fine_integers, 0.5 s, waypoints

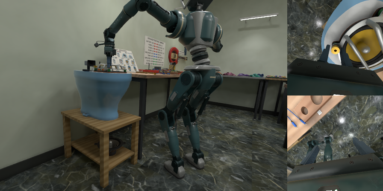R 347 -297 1023, -1 0 -100, 0 -100 0, 110. L 202 627 854, 0 0 -100, 88 -48 0, 33. Base. Camera -795 940 846, 84 -51 -18, -51 -86 5
34661,-29745,102345,31413,-48,-116,11000,20179,62741,85432,-26974,-16073,19,3338,0,0,0

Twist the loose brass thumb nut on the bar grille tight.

34660,-29749,102337,31408,-27,-117,11000,20223,62727,85435,-14496,-27852,37,3338,5,-7,0
